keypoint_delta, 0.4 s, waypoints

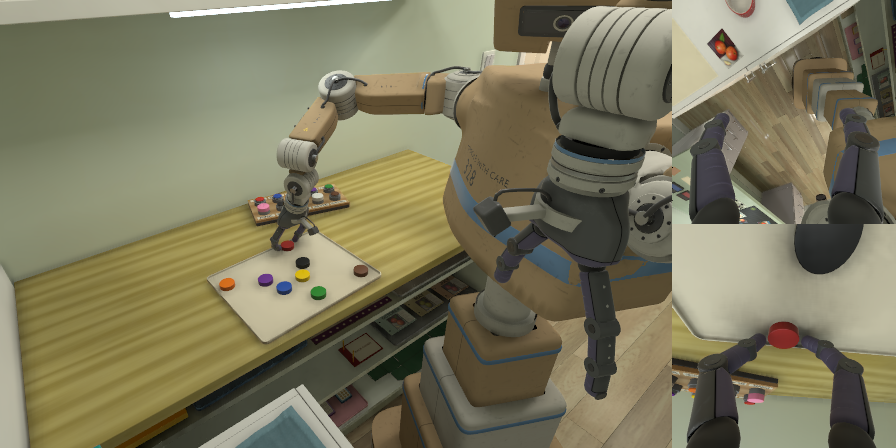R -156 637 949, -26 93 27, -72 0 -70, 41, tips 0 -29 146, 0 29 147. L 193 291 291, 0 100 0, -17 0 98, 126, tips 0 75 146, 0 -74 147. Base. Camera 661, -2 52 85, 100 3 0

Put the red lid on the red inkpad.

R500505501487501485514500512t500506500i500494500 L501500500499500499499500499
